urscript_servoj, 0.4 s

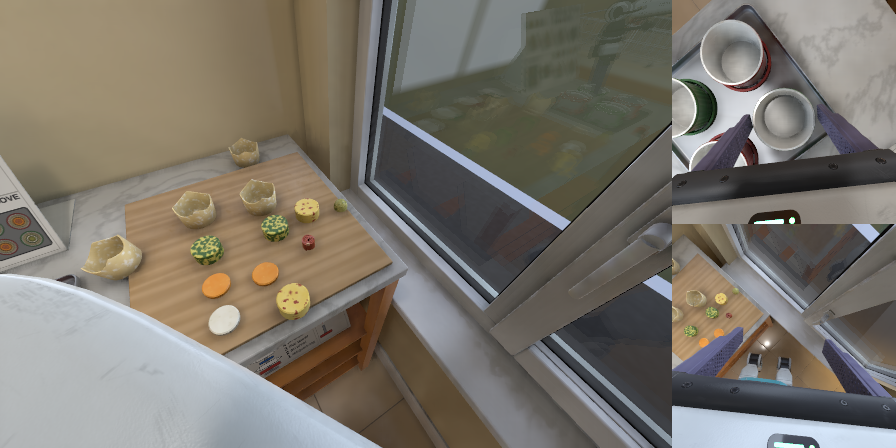R joints 155 11 -89 64 129 -115 63, 347 -51 536, 34 0 -94, 0 -100 0, 128. L joints 73 135 -95 88 -84 88 -23, -39 677 49, -26 -12 -96, -43 90 0, 104. Torso joints 316. Head 25 48. Camera 141 33 463, 61 28 -74, 42 -91 0
servoj([2.7068, 0.1886, -1.5601, 1.1173, 2.2489, -2.0155, 1.0935]) # right
rq_move(0) # right
servoj([1.2741, 2.3526, -1.6630, 1.5344, -1.4607, 1.5393, -0.4005]) # left
rq_move(48) # left
set_torso([0.316])
set_head([0.4366, 0.8378])

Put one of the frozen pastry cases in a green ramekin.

servoj([2.7066, 0.1905, -1.5600, 1.1188, 2.2490, -2.0154, 1.0934]) # right
servoj([1.2540, 2.3640, -1.6241, 1.5379, -1.4471, 1.5654, -0.4072]) # left
rq_move(40) # left
set_head([0.4347, 0.8386])
